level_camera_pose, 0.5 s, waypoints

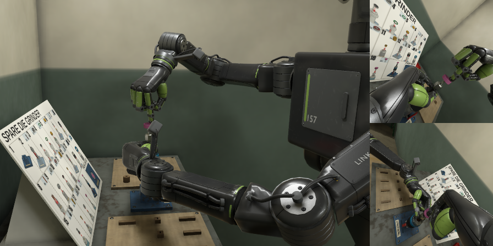R -85 178 904, -1 100 -2, -59 -2 -81, 0, tips 21 44 80, 17 49 125, 6 44 74, -10 41 66, -23 38 60. L -87 249 894, 32 3 95, 95 1 -32, 0, tips 17 -39 123, 16 -63 124, 7 -45 63, -10 -43 56, -22 -42 50. Base. Camera 415, 0 20 98, 100 -2 0
R479544476499600498441498419000t500500500i500500500m500500500r500500500l500500500 L478562474532503595595501468000t500500500i500500500m500500500r500500500l500500500 B500500500

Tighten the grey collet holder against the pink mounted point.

R479550477501600500441500419000t501500500i495525503m500500501l500500501 L478563474550503587587500450000t503462477i512551465l501501501 B499499500
